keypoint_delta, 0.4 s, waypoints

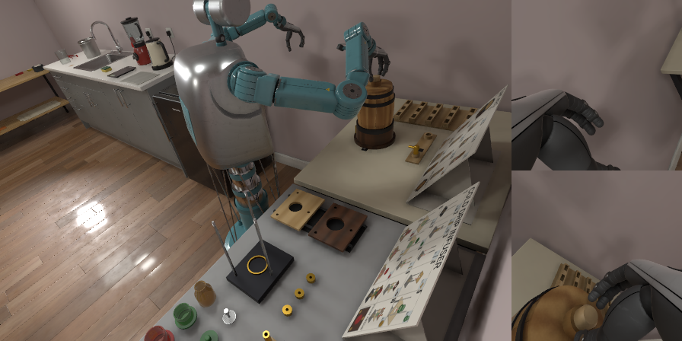R 380 516 1170, 6 100 2, 85 -6 52, 41, tips 15 19 125, 24 74 126, 7 75 125. L 116 495 1696, 0 100 1, -90 0 -43, 56, tips 15 -11 125, 24 -82 126, 6 -82 126. Base. Camera 1575, -13 60 79, 98 21 0

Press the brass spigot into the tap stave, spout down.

R509464483497501500505499505t500500500i500499500 L499500501498500496506500500t500500500i500500500m500500500 B500500500
